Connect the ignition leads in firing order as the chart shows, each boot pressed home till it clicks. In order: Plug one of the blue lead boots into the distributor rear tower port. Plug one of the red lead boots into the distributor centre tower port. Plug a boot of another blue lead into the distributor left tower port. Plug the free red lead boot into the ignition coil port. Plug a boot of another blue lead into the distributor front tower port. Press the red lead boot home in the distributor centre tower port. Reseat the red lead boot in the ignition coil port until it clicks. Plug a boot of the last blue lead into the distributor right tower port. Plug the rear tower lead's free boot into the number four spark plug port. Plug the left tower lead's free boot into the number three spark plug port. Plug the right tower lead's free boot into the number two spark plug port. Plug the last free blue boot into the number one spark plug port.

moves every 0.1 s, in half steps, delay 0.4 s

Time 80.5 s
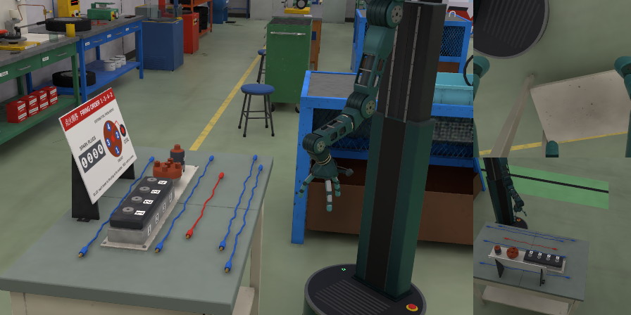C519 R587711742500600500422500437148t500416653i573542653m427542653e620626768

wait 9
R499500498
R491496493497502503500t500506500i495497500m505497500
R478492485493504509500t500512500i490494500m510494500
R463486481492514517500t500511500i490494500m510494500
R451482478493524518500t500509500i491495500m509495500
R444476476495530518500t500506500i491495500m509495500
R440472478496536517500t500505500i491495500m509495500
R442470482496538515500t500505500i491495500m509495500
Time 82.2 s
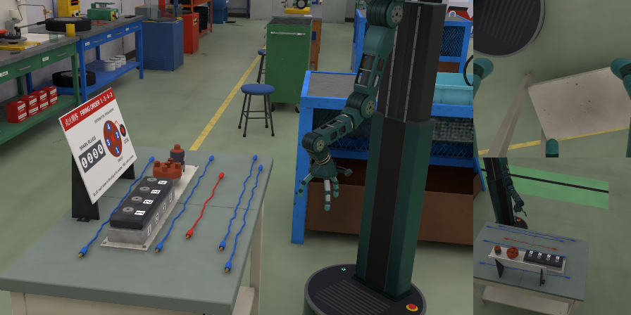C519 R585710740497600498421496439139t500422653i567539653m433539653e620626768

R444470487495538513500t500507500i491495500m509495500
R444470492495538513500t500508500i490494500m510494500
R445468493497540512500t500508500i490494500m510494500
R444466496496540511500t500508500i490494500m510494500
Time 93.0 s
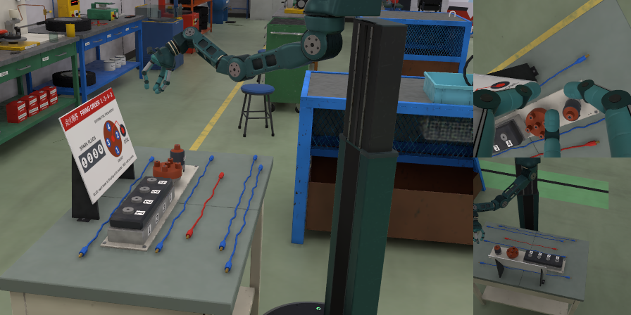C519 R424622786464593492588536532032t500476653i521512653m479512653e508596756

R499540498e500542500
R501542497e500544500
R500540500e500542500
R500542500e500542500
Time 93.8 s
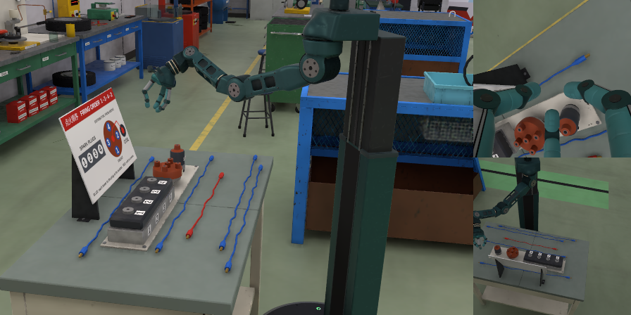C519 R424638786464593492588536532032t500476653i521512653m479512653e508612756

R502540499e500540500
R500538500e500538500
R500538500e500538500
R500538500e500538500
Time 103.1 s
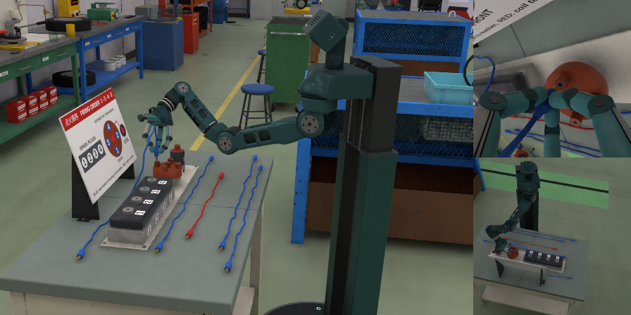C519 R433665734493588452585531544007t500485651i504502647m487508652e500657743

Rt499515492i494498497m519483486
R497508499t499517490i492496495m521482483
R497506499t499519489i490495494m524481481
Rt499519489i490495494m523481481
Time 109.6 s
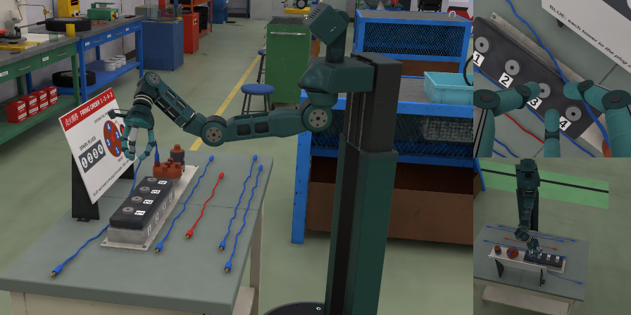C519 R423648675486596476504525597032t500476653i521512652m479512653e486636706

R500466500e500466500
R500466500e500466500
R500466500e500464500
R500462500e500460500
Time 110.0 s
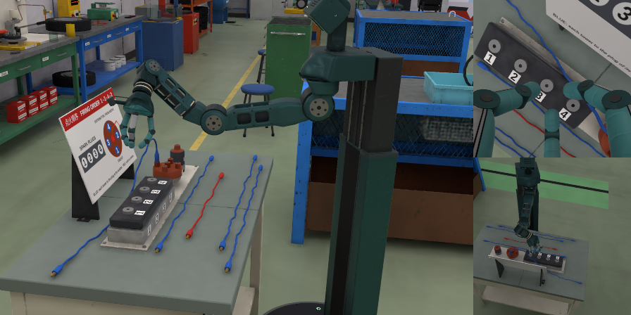C519 R423636675486596476504525597032t500476653i521512652m479512653e486624706

R500458500e500458500
R500458500e500460500
R500462500e500462500
R500464500e500462500
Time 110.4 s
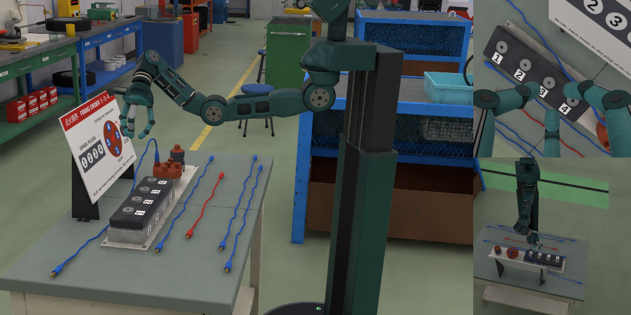C519 R423628675486596476504525597032t500476653i521512652m479512653e486616706

R500460500e500460500
R500458500e500460500
R502462499e500464500
R502464499e500464500
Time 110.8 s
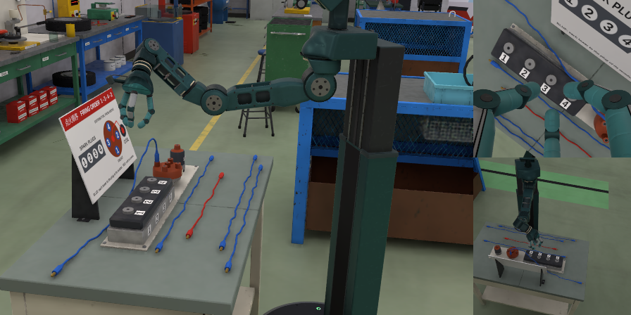C519 R423621675486596476504525597032t500476653i521512652m479512653e486609706

R500460500e500460500
R500460500e500458500
R500458500e500458500
R500460500e500460500
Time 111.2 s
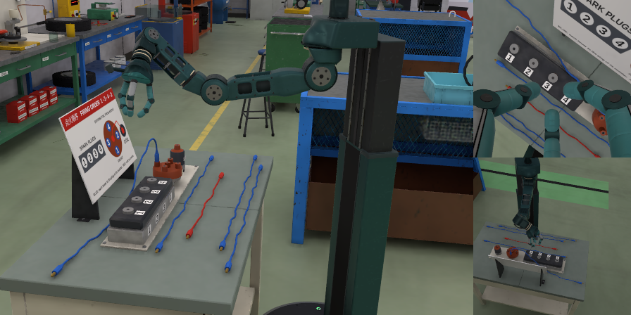C519 R424611675486596476504525597032t500476653i521512652m479512653e486599706

R500460500e500460500
R500460500e500458500
R500456500e500456500
R500458500e500458500
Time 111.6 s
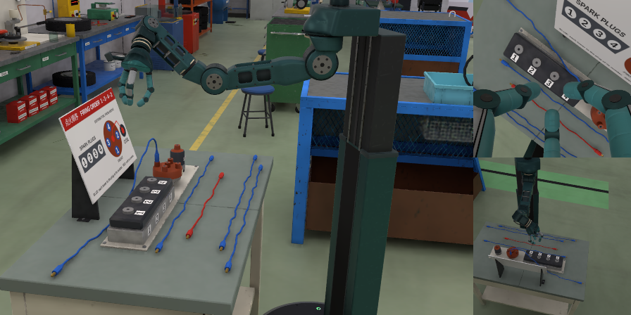C519 R423602675486596476504525597032t500476653i521512652m479512653e486590706

R500460500e500460500
R500460500e500460500
R500458500e500458500
R500458500e500458500
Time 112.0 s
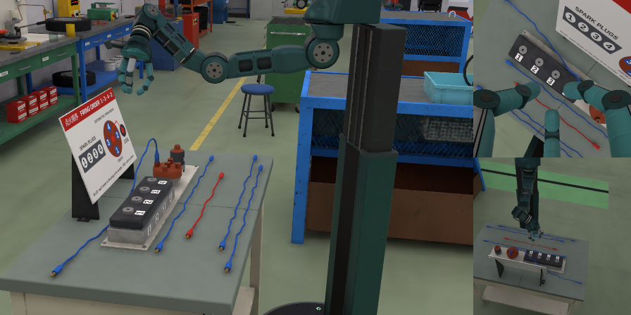C519 R423593675486596476504525597032t500476653i521512652m479512653e486581706

R500458500e500458500
R500460500e500460500
R500464500e500464500
R500472500e502470499
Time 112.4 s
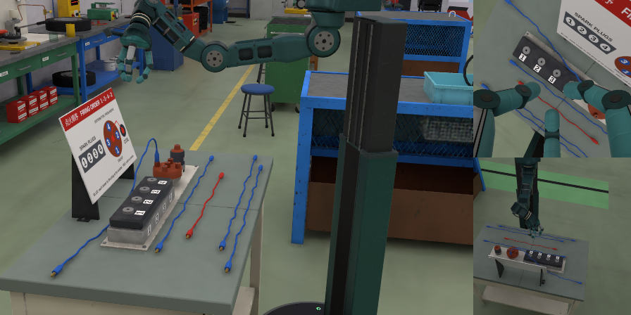C519 R423584675486596476504525597032t500476653i521512652m479512653e486571706

R500478500e502476499
R500486500
hold
hold
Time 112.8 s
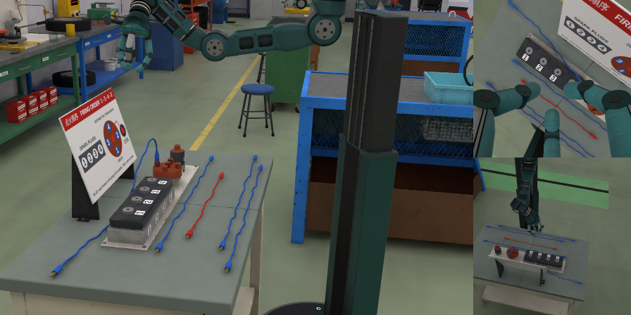C519 R423577675486596476504525597032t500476653i521512652m479512653e486565706

R500480500
R503472497499496503500
R512502482497478514500
R521548467496460526500
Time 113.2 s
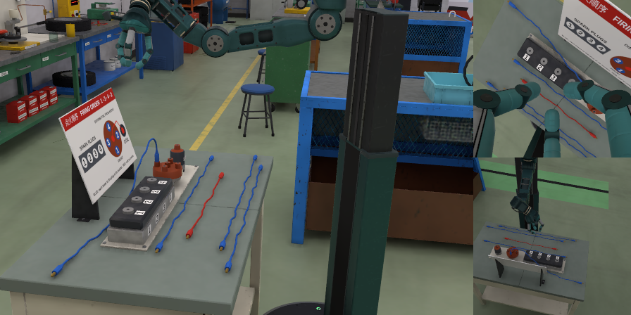C519 R423575675486596476504525597032t500476653i521512652m479512653e486562706

R528586459494452531500
R534606457492452532500
R538612457494456531500
R540612461494460531500
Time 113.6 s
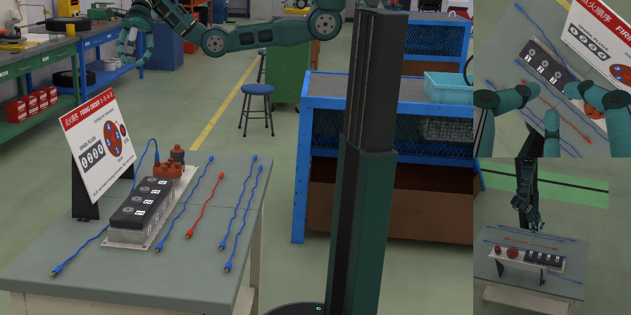C519 R425574673482594473492526596032t500476653i521512652m479512653e486562706

R542612462493464529500
R544612461494466527500
R546610460496466526500
R545610463496466526500
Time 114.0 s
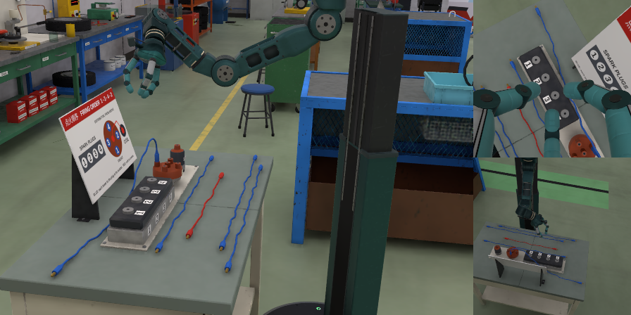C519 R432597663471587460453523585032t500476653i521512652m479512653e494585703

R547610462496468526500
R549610463499468527500
R552608464499466529500
R555608465499466529500
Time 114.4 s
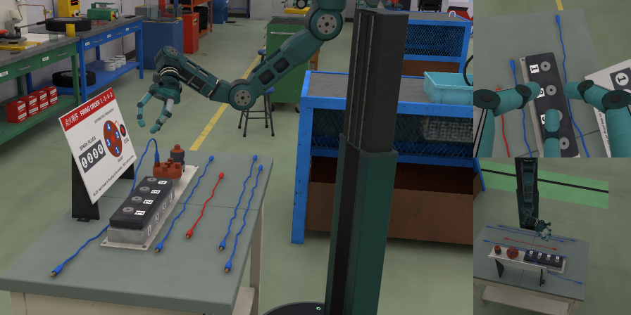C519 R442621654465578448429514569032t500476653i521512652m479512653e508603701

R555606465498466531500
R557604465500464535500
R559604466501462539500
R559604470502462540500
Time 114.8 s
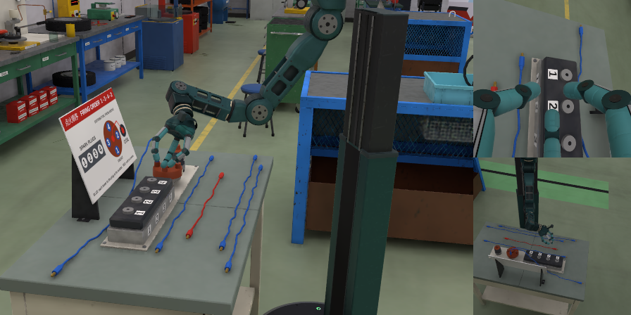C519 R453645646464570438413498549032t500476653i521512652m479512653e521615699

R550600479502468534500
R536590487502476525500
R519564494
R506538499502496504500
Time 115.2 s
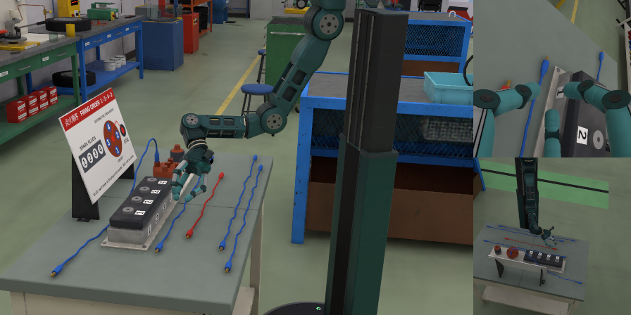C519 R467671637465559427407469520032t500476653i521512652m479512653e534622697

R500516500
hold
R500500500
hold
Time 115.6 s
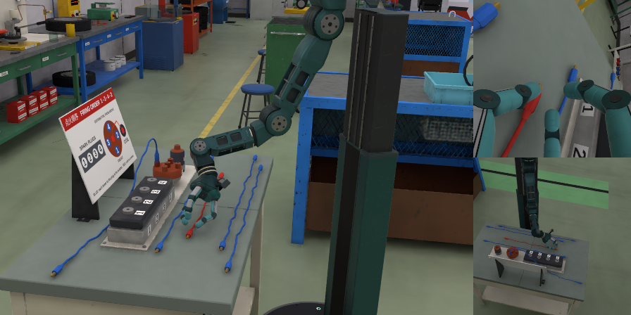C519 R472686635466555424410458510032t500476653i521512652m479512653e535622696

hold
R496502500
R495508498
R496518500
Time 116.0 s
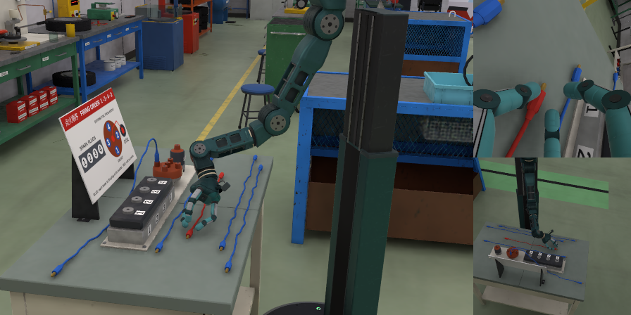C519 R472687635466556424410458509032t500476653i521512652m479512653e535622696

R496524500
R496524500
R500520500t500503500i498499500m503498500
R500512500t500506500i493496500m508496500
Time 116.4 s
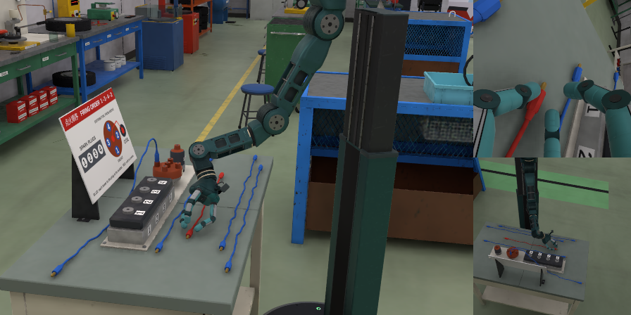C519 R471688635466556424410458509032t500476653i521512652m479512653e533622696

R501508502t500505500i491495500m505497500
Rt500504500i496498500m505497500
R500506500t500499500i498499500m501499500
Rt500509496i489494494m513492493
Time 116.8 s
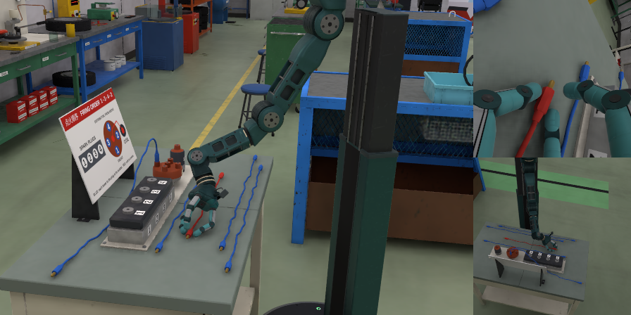C519 R471693635466555424410458510025t500480652i519511652m482510653e529619695

R500508500t500518490i478487485m524486484
R500508500502500499500t500523487i475485480m529483478
R500508500t500521488i483490486m527484480e492492497
Rt500520489i484490487m526485481
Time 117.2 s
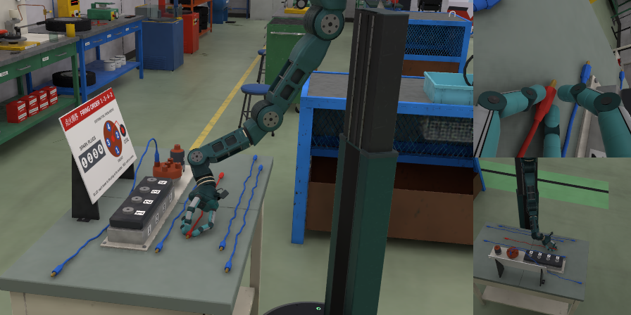C519 R471693635466555424410458510017t500483652i514508652m485509653e528619695

R500506500
hold
R500504500
hold
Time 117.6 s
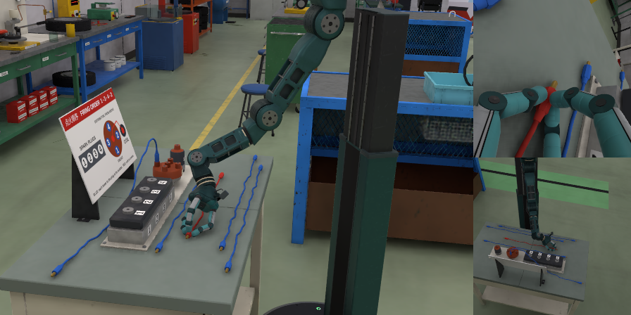C519 R471693635466555424410458509008t500484651i505503647m487507651e527618694

R500500500
R500492500
R498480501i485491489m525485482
R497458503503498503500t500515493i493495495m519488488
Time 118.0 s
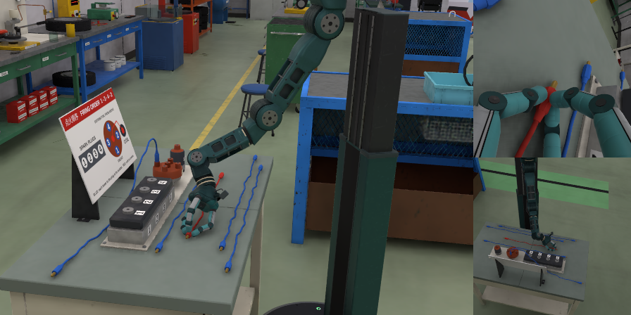C519 R471693635467556424410458509008t500484651i505503647m487507651e528618694

R497442512508492509500t500514493i494496496m517489489
R488434533521482524500i493495495m519488488
R478432555533476536500t500517491i491494493m521487486
R472434571540474542500t500519490i489493492m523485484
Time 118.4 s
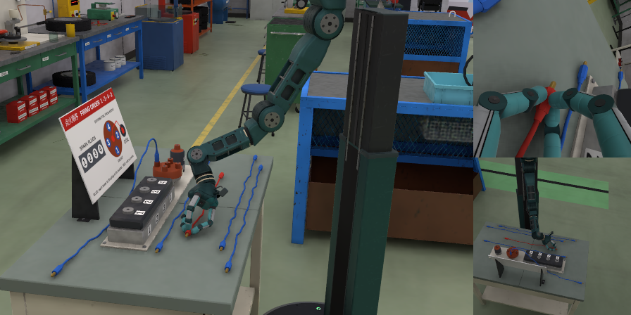C519 R470689635467557425410458508007t500484651i504502647m487507652e532620695

R470436581543476544500t500519489i488492491m523485483
R470430587544480546500i488493491m523485483
R474424590543484544500i489493491m523485483
R476422591542486543500i489493492m523485484
